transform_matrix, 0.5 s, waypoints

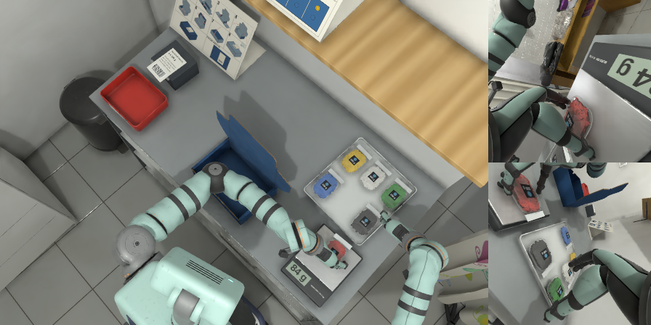R 660 -242 113, 42 0 -91, 0 100 0, 77, tips 12 -6 105, 18 84 105, 3 85 105. L 482 -157 47, 37 -3 -93, 0 100 -3, 78, tips 12 6 105, 18 -85 106, 3 -85 105. Base. Camera 195 -138 1511, 21 24 -95, 69 -73 -3
right matrix: -0.905 0.000 0.425 0.660 0.001 1.000 0.001 -0.242 -0.425 0.002 -0.905 0.113; gripper: 0.077; thumb: 0.012 -0.006 0.105; index: 0.018 0.084 0.105; middle: 0.003 0.085 0.105
left matrix: -0.928 -0.002 0.374 0.482 -0.013 1.000 -0.027 -0.157 -0.373 -0.029 -0.927 0.047; gripper: 0.078; thumb: 0.012 0.006 0.105; index: 0.018 -0.085 0.106; middle: 0.003 -0.085 0.105
base: 0.000 0.000 0.000

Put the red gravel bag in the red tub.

right matrix: -0.905 0.000 0.424 0.660 0.001 1.000 0.000 -0.242 -0.424 0.000 -0.905 0.113; thumb: 0.013 -0.005 0.105
left matrix: -0.928 -0.002 0.373 0.482 -0.013 1.000 -0.026 -0.157 -0.373 -0.029 -0.927 0.047; gripper: 0.068; thumb: 0.012 0.000 0.104; index: 0.018 -0.080 0.105; middle: 0.003 -0.078 0.105
